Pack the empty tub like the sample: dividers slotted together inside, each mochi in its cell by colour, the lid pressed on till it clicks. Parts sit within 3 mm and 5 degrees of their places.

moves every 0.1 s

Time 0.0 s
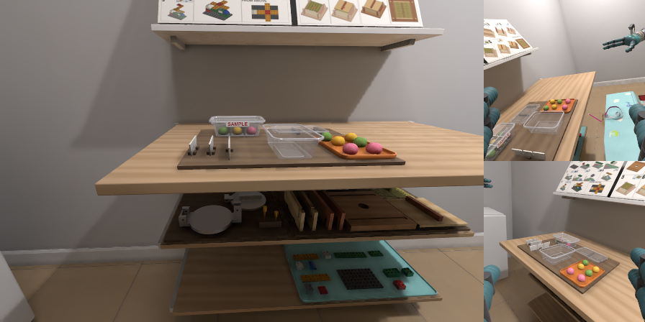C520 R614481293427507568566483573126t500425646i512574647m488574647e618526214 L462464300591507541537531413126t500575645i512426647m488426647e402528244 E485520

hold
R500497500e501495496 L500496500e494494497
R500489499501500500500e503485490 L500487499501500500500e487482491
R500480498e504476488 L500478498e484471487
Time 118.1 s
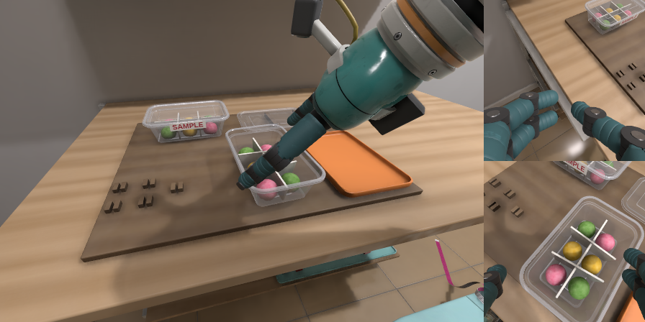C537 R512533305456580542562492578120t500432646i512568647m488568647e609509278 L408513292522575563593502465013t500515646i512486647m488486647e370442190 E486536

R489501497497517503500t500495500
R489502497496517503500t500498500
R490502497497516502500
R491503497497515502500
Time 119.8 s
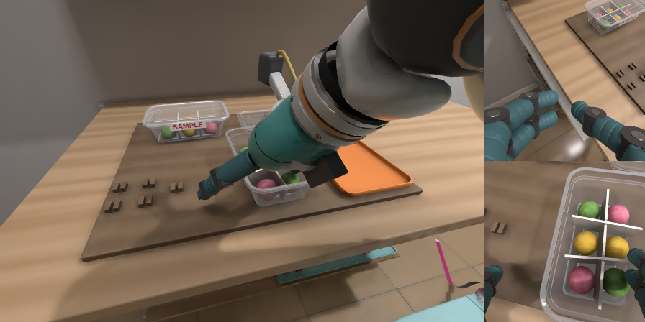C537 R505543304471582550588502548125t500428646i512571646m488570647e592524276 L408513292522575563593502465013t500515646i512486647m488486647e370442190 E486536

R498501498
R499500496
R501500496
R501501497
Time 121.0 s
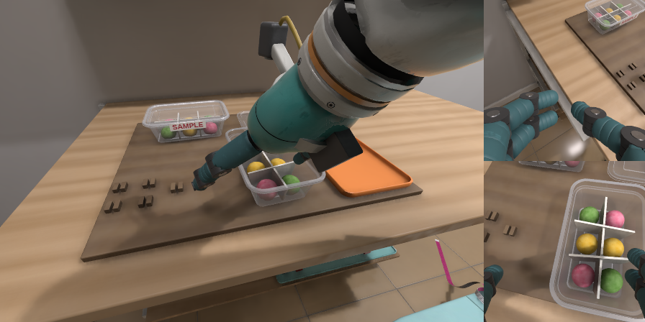C537 R505537302470582550587502548125t500428646i512571646m488570647e589523279 L408513292522575563593502465013t500515646i512486647m488486647e370442190 E486536

hold
R494496499
R488492498
R477492497
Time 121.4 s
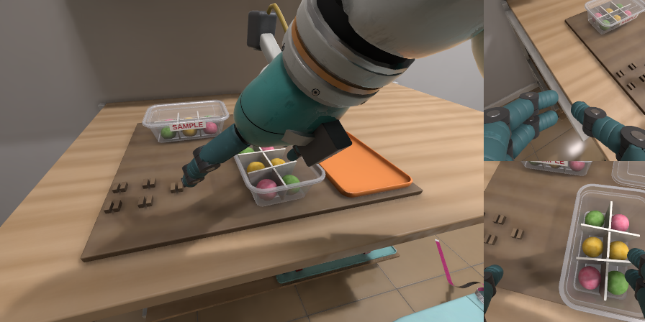C537 R501535301471582550588502548125t500428646i512571646m488570647e585523280 L408513292522575563593502465013t500515646i512486647m488486647e370442190 E486536

R470497496
R473503496e473502505
R480508496e484501502
R490508498
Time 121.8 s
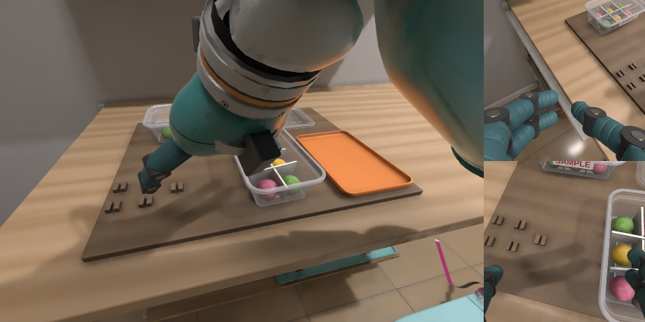C537 R491537299471582550588502548125t500428646i512571646m488570647e574524283 L408513292522575563593502465013t500515646i512486647m488486647e370442190 E486536

R496507499
R499505500
R500502500
hold
hold
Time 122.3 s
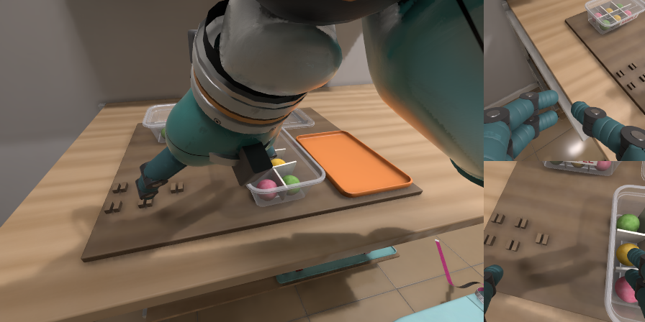C537 R490538299471582550587502548125t500428646i512571646m488570647e574525282 L408513292522575563593502465013t500515646i512486647m488486647e370442190 E486536

R501506500499500501500
R502512501
R502511502
R500506502500499500500
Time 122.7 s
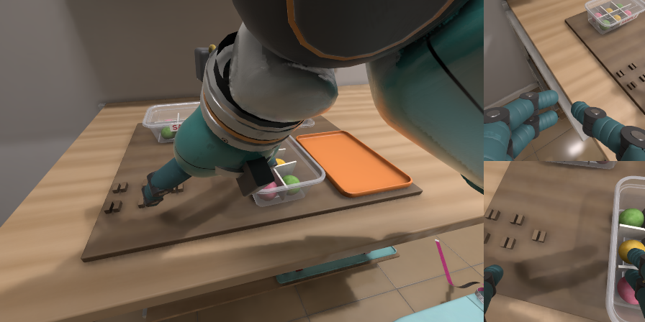C537 R491542300470582549587503548125t500428646i512571646m488570647e576526280 L408513292522575563593502465013t500515646i512486647m488486647e370442190 E486536

R499503502
R499500502
R500492501
R500484500
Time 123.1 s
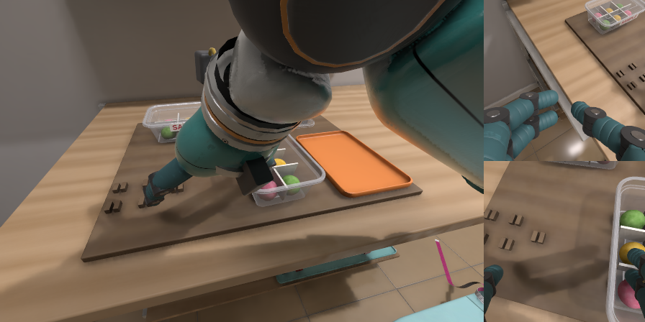C537 R491541300470582549587503549125t500428646i512571646m488570647e576525280 L408513292522575563593502465013t500515646i512486647m488486647e370442190 E486536

R500484500
R499489500e495495507
R500494500
hold
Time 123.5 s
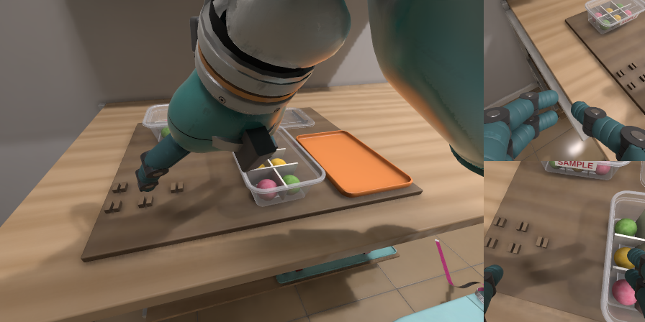C537 R490536300469582549587503549125t500428646i512571646m488570647e574524283 L408513292522575563593502465013t500515646i512486647m488486647e370442190 E486536

hold
hold
R501493503500499499500t500497500i500502500m500503500
R503487508499496498500
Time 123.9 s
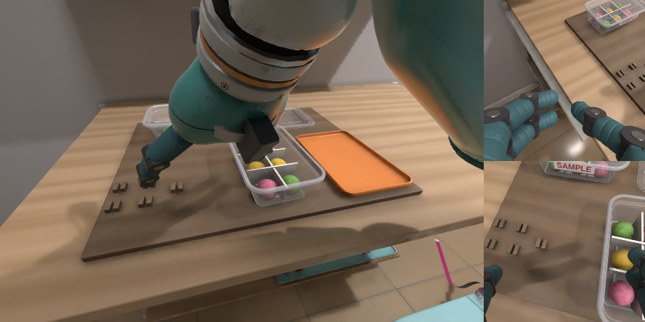C537 R491534301470582548586502550126t500427646i512572646m488572647e573523284 L408513292522575563593502465013t500515646i512486647m488486647e370442190 E486536

R507489516498492497500t500498500i500502500
R511493524498488496500
R513497530498485494500
R514499532497483494500
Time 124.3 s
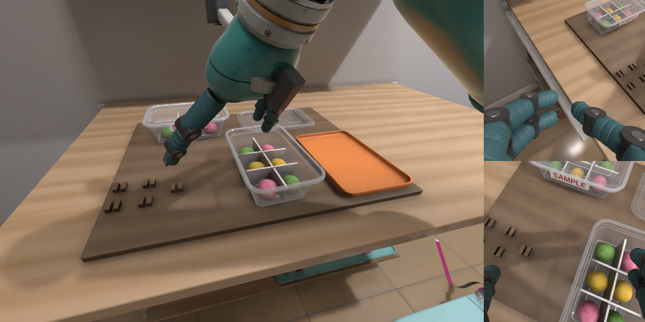C537 R496532312468586539575498566126t500426646i512573646m488573647e580516288 L408513292522575563593502465013t500515646i512486647m488486647e370442190 E486536

R515499532497483494500e523477510
R515499532497483494500e519477510
R514500532497483494500e514479510
R514501531497484494500
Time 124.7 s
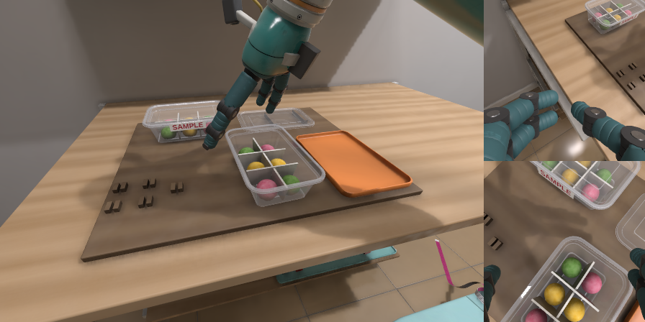C537 R502532326467591526555496584126t500426646i512573646m488573647e588507292 L408514292522575563594502465013t500515646i512486647m488486647e370442190 E486536

R515499532498484494500
R514499531498484494500
R512500526498486495500
R509500520499489496500
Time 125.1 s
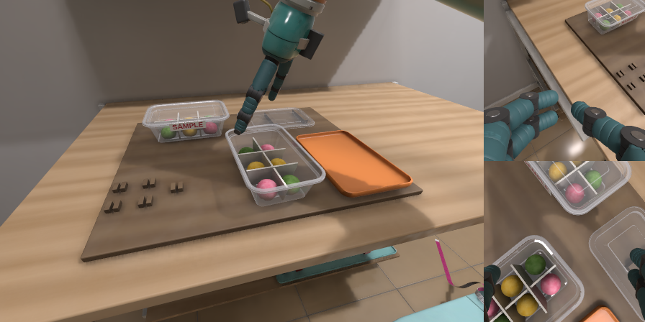C537 R508532338470594516535495594126t500426646i512573646m488573647e590499296 L408513292522575563593502465013t500515646i512486647m488486647e370442190 E486536

R507500518499491496500
R508501518499491496500
R510500523498488496500
R513500529498485494500
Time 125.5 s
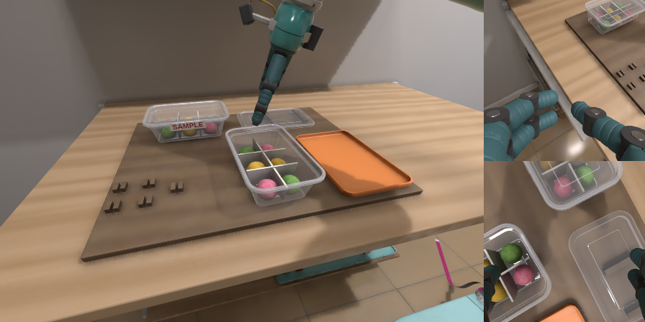C537 R512532347474596509518496598126t500426646i512573646m488573647e587495299 L408513292522575563593502465013t500515646i512486647m488486647e370442190 E486536

R514500531498483493500
R514501531498483494500
R513501531498484494500
R513503530498485494500
